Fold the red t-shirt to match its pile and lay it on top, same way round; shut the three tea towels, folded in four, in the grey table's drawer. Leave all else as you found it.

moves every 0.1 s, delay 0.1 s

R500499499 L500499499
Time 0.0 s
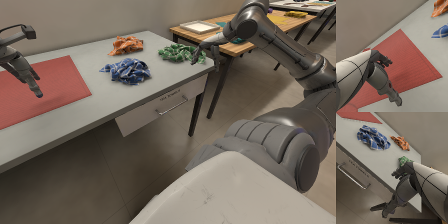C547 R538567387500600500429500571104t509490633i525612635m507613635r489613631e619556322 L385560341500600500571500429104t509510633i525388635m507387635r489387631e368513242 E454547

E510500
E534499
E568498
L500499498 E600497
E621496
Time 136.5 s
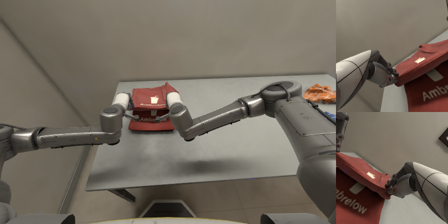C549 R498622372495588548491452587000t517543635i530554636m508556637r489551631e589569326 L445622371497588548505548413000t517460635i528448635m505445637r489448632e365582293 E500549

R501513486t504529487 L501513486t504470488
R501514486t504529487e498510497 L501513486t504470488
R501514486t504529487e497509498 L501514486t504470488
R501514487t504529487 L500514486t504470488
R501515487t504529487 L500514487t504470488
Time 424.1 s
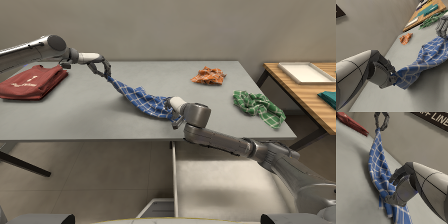C549 R499623360483593532457464582040t514522634i525579635m507579635r488579632e598614293 L414592400519597515426524438000t518456633i525440635m506441635r489445631e358541295 E500549

R504512498507501504500 Lt501487495
R503514498506501503500e504513480 Lt501487495
R502514498505500502500e502509484 Lt501487495
R501511498e501507489 Lt501487495
R501509499502500501500e500505493 Lt501487495
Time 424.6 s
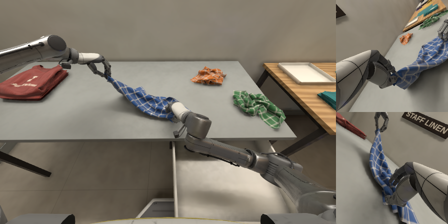C549 R500630360479589541459454579040t514522634i525579635m507579635r488579632e599620284 L413592401519597516426524438000t518456633i525440635m506441635r489445631e358541296 E500549

Re500502497 Lt501487495
R501501499 Lt501487495
Lt501487495
Lt501487495
Lt501487495
Lt501487495
R501500499 Lt501487495
R501501499 Lt501487495
Lt501487495
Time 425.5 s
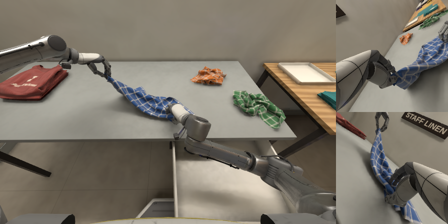C549 R500631360479589541459454578040t514523634i525579635m507579635r488579632e599621283 L414592401519597516426524438000t518456633i525440635m506441635r489445631e358541296 E500549

Lt501487495
Lt501487495
R500501500 Lt501487495
Lt501487495
Lt501487495
Rt500498501 Lt501487495
Lt501487495
L499499499t501487495
Rt499497501 L495498499t501487495
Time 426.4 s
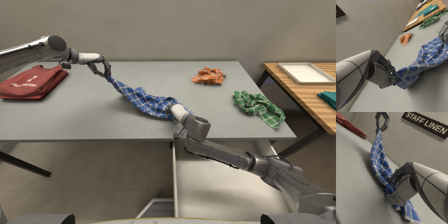C549 R500632360479589541459454579038t514524634i525579635m507579635r488579632e598621283 L413592401519597516426524438000t518456633i525440635m506441635r489445631e358541296 E500549

R501501499 L489497498500499500500t501487495
Rt499496500 L483497497500498500500t501487495
L480497497t501487495
L479496497500498500500t501487495
Rt499495500 L479496497t501487495
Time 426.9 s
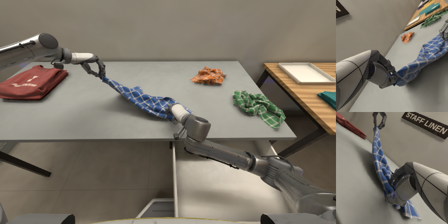C549 R500632360479589541459454579038t514524634i525579635m507579635r488579632e599621283 L404591400519597516427525436000t518456633i525440635m506441635r489445631e356541292 E500549

L478496496500498500500t501487495
L478497496t501487495
Rt499495501 L479496497500498501500t501487495
Rt499495501 L479496497t501487495
Rt499494501 L479497497500498500500t501487495e499497498
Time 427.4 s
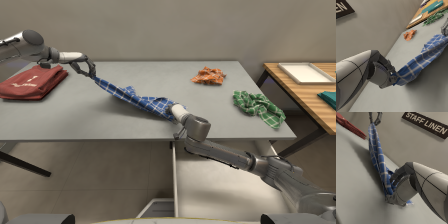C549 R500632360479589541459454579039t514524634i525579635m507579635r488579632e599621283 L392590399518597517429524434000t518456633i525440635m506441635r489445631e354541289 E500549

L478497497t501487495
L478495497500498500500t501487495
Rt499492501 L478495497t501487495
Rt499494500 L479497496500499501500t501487495
Rt499494500 L480497497500498501500t501487495
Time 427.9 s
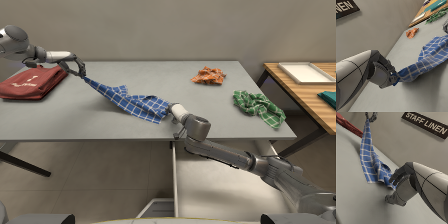C549 R500631360479589541459454579039t514524634i525579635m507579635r488579632e599621283 L380588398517597517431524432000t518456633i525440635m506441635r489445631e353540287 E500549

Rt499493500 L484496498t501487495
L490497498t501487495
Rt499494501 Lt501487495
Rt499494501 Lt501487495
R501502499 Lt501487495
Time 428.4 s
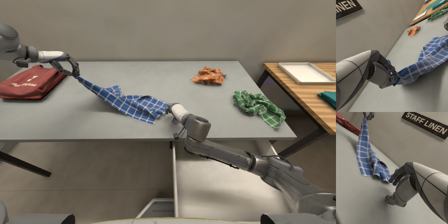C549 R500631360479589541459453578040t514523634i525579635m507579635r488579632e599621283 L375588397517597517432524431000t518456633i525440635m506441635r489445631e352540286 E500549

Lt501487495
Lt501487495
R501501500t499493501 L501499499t501487495
Lt501487495
L502499499t501487495
Lt501487495
Lt501487495
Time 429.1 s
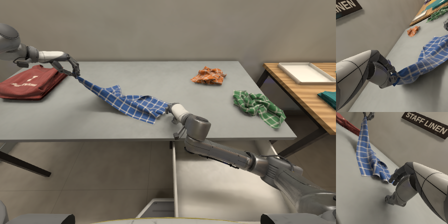C549 R500631360479589541459454579040t514523634i525579635m507579635r488579632e599621283 L375588397517597517432524431000t518456633i525440635m506441635r489445631e352540286 E500549

Lt501487495
Lt501487495
R501497499498499499500 Lt501487495
R500490499496498498500 Lt501487495
R498483500494497497500t499497500 Lt501487495
R495478501493496496500t501504500 Lt501487495
R492483500492496496500t501505499 L502498498t501487495
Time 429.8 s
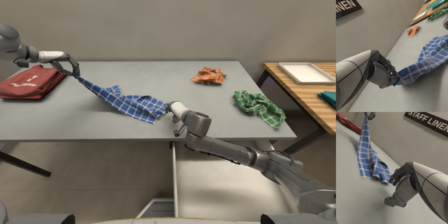C549 R500628360480591536456459580046t513517635i525579635m507579635r488579632e599617288 L375588397517597517432524431000t518456633i525440635m506441635r489445631e352540286 E500549

R489491499493496496500 L503499498t501487495
R485496498494495496500t500502500 L506500498t501487495
R480498498494495496500t500501500 L510501497t501487495
R476499497494495496500e479486524 L513502496t501487495
R474499497494495496500 L514502496t501487495
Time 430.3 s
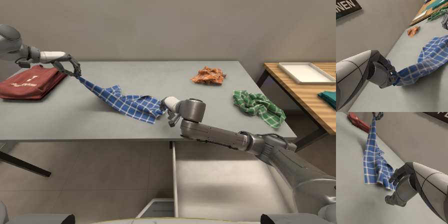C549 R491624359486597521446474580040t514523634i525579635m507579635r488579632e592607304 L378589396517597517432524431000t518456633i525440635m506441635r489445631e352540285 E500549

R473498497494495496500 L514502496t501487495
R473499497495495496500 L514502496t501487495
R475499497495496496500 L512501496t501487495
R477500498494496496500 L509500497t501487495
R479503499494496496500 L506499498t501487495
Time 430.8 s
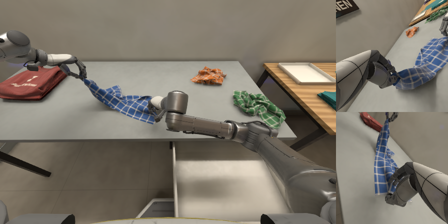C549 R477625358492599510438488577040t514523634i525579635m507579635r488579632e579602314 L384591395517597517432524431000t518456633i525440635m506441635r489445631e351539284 E500549

R482507501495496496500 Lt501487495
R488513502496497496500 Lt501487495
R494518501497498497500 Lt501487495
R498517500 Lt501487495
R500513499 Lt501487495
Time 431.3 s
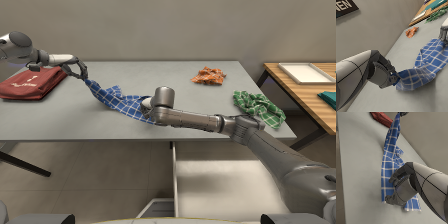C549 R470631358499600501433499574040t514523634i525579635m507579635r488579632e572601316 L385591395517597517432524431000t518456633i525440635m506441635r489445631e351539284 E500549

R501508499 Lt501487495
Lt501487495
Lt501487495
Lt501487495
Lt501487495
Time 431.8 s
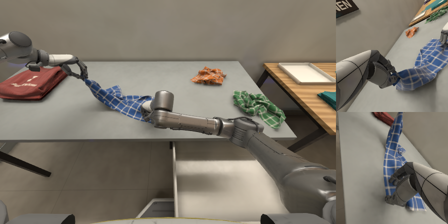C549 R470634359499600501433498574040t514523634i525579635m507579635r488579632e572603316 L385591395517597517432524431000t518456633i525440635m506441635r489445631e351539284 E500549

Lt501487495
Lt501487495
R501498499 Lt501487495
R501496500 Lt501487495
R502496502 Lt501487495
R502498505 Lt501487495
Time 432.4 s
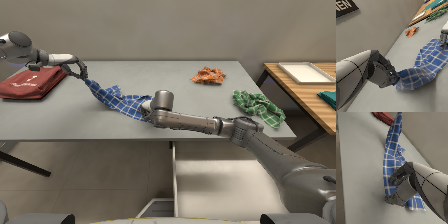C549 R470634359499600501433498574040t514523634i525579635m507579635r488579632e572602316 L385591395517597517432524431000t518456633i525440635m506441635r489445631e351539284 E500549

R502499504 Lt501487495
Lt501487495
Lt501487495
Lt501487495
Lt501487495
R501502500 Lt501487495
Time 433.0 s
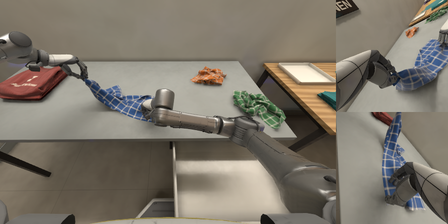C549 R471634360499600501433498574040t514523634i525579635m507579635r488579632e572602316 L385591395517597517432524431000t518456633i525440635m506441635r489445631e351539284 E500549

R501504500 Lt501487495
R501503499 Lt501487495
Lt501487495
Lt501487495
R501502499 Lt501487495
Lt501487495
Lt501487495
Lt501487495
Lt501487495
Lt501487495
Lt501487495
Rt500500501 Lt501487495
Lt501487495
Rm500499500r500499500 Lt501487495
R501501498t501503500i500496500m500496500r500495500 Lt501487495
R502501497499501500500t501506500i500495500m500495500r500494500 Lt501487495
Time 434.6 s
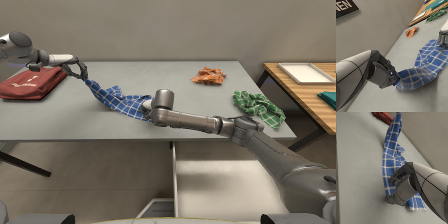C549 R471634361499600501433499574039t514523635i525579635m507578635r488578632e572602316 L385591395517597517432524431000t518456633i525440635m506441635r489445631e351540284 E500549

R503501497t501506500i500495500m500495500r500494500 Lt501487495
R502501497t501506500i500495500m500495500r500494500 Lt501487495
R502501497t501505500i500495500m500495500r500494500 Lt501487495
R503501497t501505500i500495500m500495500r500494500 Lt501487495
R503502497t501505500i499495500m500495500r500494500 Lt501487495
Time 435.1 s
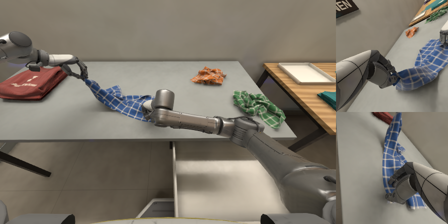C549 R471634360499600500434499575023t515531635i525570635m507570635r488568632e572602316 L385591395517597517432524431000t518456633i525440635m506441635r489445631e351539284 E500549

R503502497t501505500i499495500m500495500r500494500 Lt501487495
Rt501506500i500495500m500495500r500494499 Lt501487495
R502502497t501506500i500494500m500495500r500494499 Lt501487495
R503502497t501506500i500494500m500495500r500494500 Lt501487495
R503502497t501506500i500494500m500495500 Lt501487495
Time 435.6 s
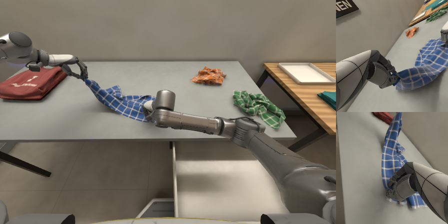C549 R472634359499600500434499575010t516537635i525563636m507563635r488560631e573603315 L385591395517597517432524431000t518456633i525440635m506441635r489445631e351540284 E500549

Rt501506500i500494500m500495500r500495500 Lt501487495
Rt501506500i500493500m500495500r500495500 Lt501487495
Rt501507500i500493499m500494500 Lt501487495
R502503498t501503499m500493499 Lt501487495
R502503498500500500500t502511497i498493498m500496498 Lt501487495
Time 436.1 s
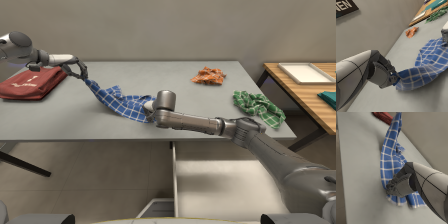C549 R472634359499600500434499575000t517542636i526557636m507556637r488552632e573603315 L385591395517597517432524431000t518456633i525440635m506441635r489445631e351540284 E500549

Rt502518494i497489496m499496497 Lt501487495
Rt503524491i496486494m499496497 Lt501487495
Rt503523492 Lt501487495
Rt503522492 Lt501487495
Rt502521492 Lt501487495
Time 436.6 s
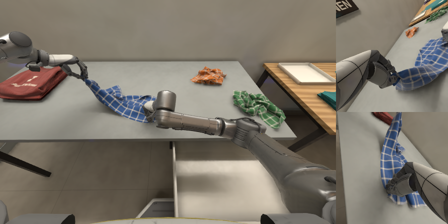C549 R472634358499600501434499575000t518546635i527557636m506551634r488551632e574603315 L385591395517597517432524431000t518456633i525440635m506441635r489445631e351540284 E500549

Rt502521492 Lt501487495
Rt502521492 Lt501487495
R501500499t502521492 Lt501487495
R501496499t502521492 Lt501487495
R501491499t502521492 Lt501487495
R501485499t502520492 Lt501487495
R501482499t502520492 Lt501487495
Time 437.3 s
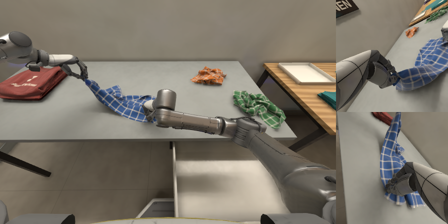C549 R473631358499600500434499575000t518546635i528557636m506551634r488551632e574601316 L385591395517597517432524431000t518456633i525440635m506441635r489445631e351539284 E500549

R501481499t502520492 Lt501487495
R501483499t502520493 Lt501487495
R501487499t502520493 Lt501487495
R501492499t502520493 Lt501487495
Rt502519492 Lt501487495
